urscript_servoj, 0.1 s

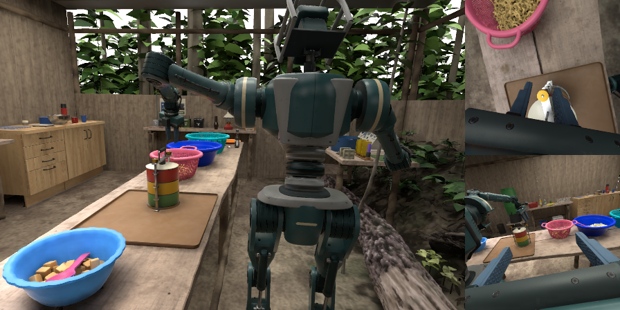R joints 29 34 6 108 -59 87 -47, 411 -180 436, 2 100 -7, 100 -1 8, 110. L joints 59 129 -71 119 -79 56 -33, 251 563 285, 32 9 -94, -40 -89 -22, 36. Torso joints 441. Base. Camera -921 152 459, 97 11 -20, 11 -99 2
servoj([0.5093, 0.5936, 0.1003, 1.8850, -1.0353, 1.5177, -0.8214]) # right
rq_move(0) # right
servoj([1.0232, 2.2469, -1.2477, 2.0790, -1.3874, 0.9785, -0.5698]) # left
rq_move(172) # left
set_torso([0.441])
set_base([0.000, 0.000, 0.0000])

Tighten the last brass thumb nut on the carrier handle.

servoj([0.5063, 0.5929, 0.1005, 1.8849, -1.0362, 1.5179, -0.8244]) # right
servoj([1.0018, 2.2889, -1.2329, 2.1603, -1.4959, 0.8924, -0.1651]) # left
set_torso([0.442])
